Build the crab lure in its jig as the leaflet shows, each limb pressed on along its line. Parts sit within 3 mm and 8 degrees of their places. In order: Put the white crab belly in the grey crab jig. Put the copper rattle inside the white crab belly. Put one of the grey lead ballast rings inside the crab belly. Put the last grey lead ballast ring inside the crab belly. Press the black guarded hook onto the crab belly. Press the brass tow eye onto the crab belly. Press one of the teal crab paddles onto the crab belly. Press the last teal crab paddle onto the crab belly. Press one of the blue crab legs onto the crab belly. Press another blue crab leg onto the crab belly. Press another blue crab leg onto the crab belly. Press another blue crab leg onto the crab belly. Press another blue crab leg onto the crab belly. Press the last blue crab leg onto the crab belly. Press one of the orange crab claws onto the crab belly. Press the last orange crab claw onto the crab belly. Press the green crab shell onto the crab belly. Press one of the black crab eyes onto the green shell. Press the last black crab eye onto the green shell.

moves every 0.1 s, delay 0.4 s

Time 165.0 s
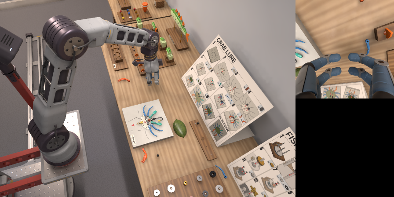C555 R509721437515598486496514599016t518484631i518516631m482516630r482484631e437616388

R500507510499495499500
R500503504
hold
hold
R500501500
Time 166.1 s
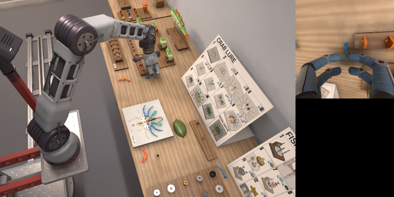C555 R509728449518597485475519595016t518484631i518516631m482516630r482484631e440621397

R500506500
R500506500
R500505500
R500504500
R500504500
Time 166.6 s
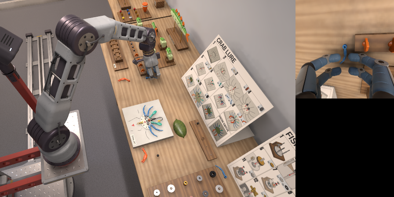C555 R509731449518597487474518595016t518484631i518516631m482516630r482484631e441622398

R500505500
R500500500i500501500
Ri500502501
hold
hold
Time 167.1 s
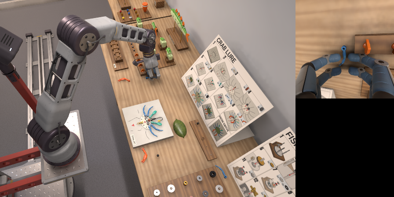C555 R509733450518597487474518595016t518484631i518515630m482516630r482484631e441622399

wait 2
Rt500501500i500500501m500499500r500501500
Rt500505500i500496501m500496500r500505500
Rt500505500m500495500r500505500
Rt500504500i500495500m500495500r500505500
Rt500504500i500495500m500495500r500505500
Ri500495500m500495500r500505500
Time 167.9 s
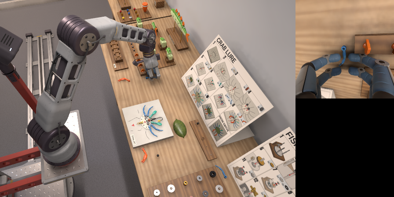C555 R509733449518597487474518595016t518484631i518516630m482516630r482484631e441622398

Rt500504500i500495500m500495500r500505500
Rt500504500i500495500m500495500r500505500
Rt500500499i500497498m500499499r500502498
Rt500502497i500494496m500496497r500505496
hold
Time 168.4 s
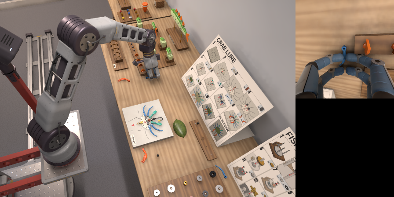C555 R509733449518597487474518595002t518491631i518509631m482508631r482492631e441622399

R500496500t500504497i500494496m500495497r500505497
R500491500t500504498
R500485500
R500483500
R500486500
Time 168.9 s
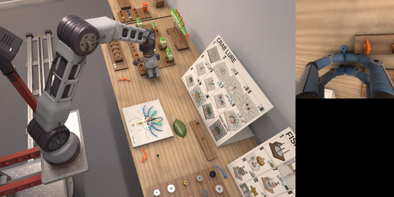C555 R509733449518597487474518595001t518491631i518508631m482506630r482494630e441622398

R500494500
hold
hold
R500499496500506500500
R499497491500513500500
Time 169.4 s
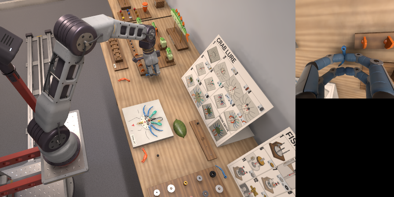C555 R509726449518597487474518595001t518491631i518508631m482506630r482494630e440620397

R498494484500525500500
R497492477500535500500
R496491471500545500500
R494491466500552500500
R492494465499555500500
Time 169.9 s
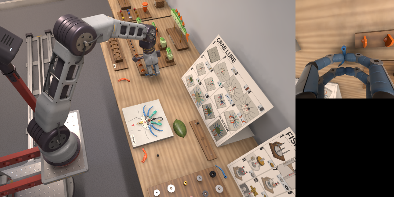C555 R508726447517597485485518597001t518491631i518508631m482506630r482494630e440620395

R490497465499556500500
R489499466499556500500
R488499466499556499500
R487500468499555500500
R486500470499555500500
